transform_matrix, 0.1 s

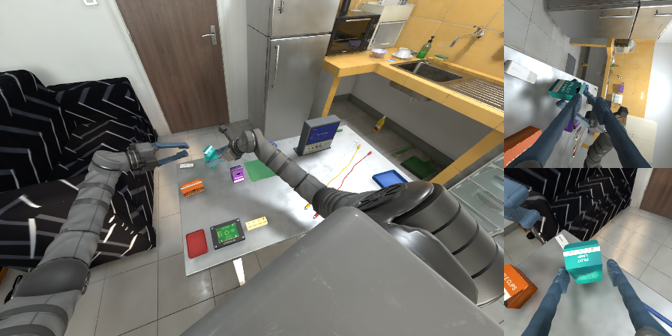R 657 -225 47, 64 43 -64, 56 -83 0, 70. L 679 -118 138, 8 -95 -30, -6 -31 95, 23. Camera 85 -45 624, 55 -38 -75, -57 -82 0
right matrix: 0.534 0.558 0.636 0.657 0.358 -0.830 0.428 -0.225 0.766 0.000 -0.643 0.047; gripper: 0.070
left matrix: 0.995 -0.064 0.083 0.679 0.060 -0.305 -0.950 -0.118 0.086 0.950 -0.300 0.138; gripper: 0.023

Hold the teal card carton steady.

right matrix: 0.533 0.558 0.636 0.663 0.358 -0.830 0.428 -0.222 0.767 0.000 -0.642 0.039
left matrix: 0.995 -0.064 0.083 0.679 0.059 -0.305 -0.951 -0.118 0.086 0.950 -0.299 0.138
